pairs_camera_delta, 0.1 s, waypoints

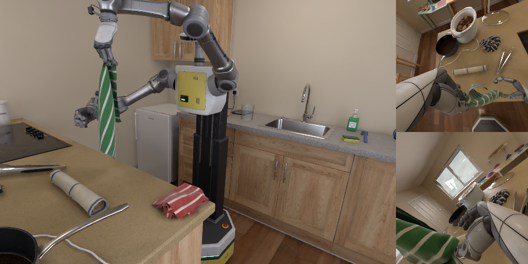R -482 -57 1068, 72 38 -58, -67 18 -71, 42, tips 14 21 134, 25 80 135, 6 80 136, -11 81 132. L -357 -281 949, 5 69 72, 16 -72 68, 0, tips 17 -43 135, 26 -54 136, 6 -52 136, -11 -52 132. Base. Camera 1400, 4 -96 -28

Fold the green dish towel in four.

R: position x=+1 y=+0 z=+1 rotation rx=-0.1 ry=+0.1 rz=-0.3 grip=-1 thumb thumb_x=+0 thumb_y=+1 thumb_z=+1 index index_x=+0 index_y=+0 index_z=+0 middle middle_x=+0 middle_y=+0 middle_z=+0 | L: position x=+0 y=+0 z=+0 rotation rx=-0.1 ry=-0.2 rz=+0.1 grip=+1 thumb thumb_x=+2 thumb_y=-18 thumb_z=-7 index index_x=-3 index_y=+11 index_z=-4 middle middle_x=+0 middle_y=+6 middle_z=-3 | base forward=+0 left=+0 turn_left=+0.0
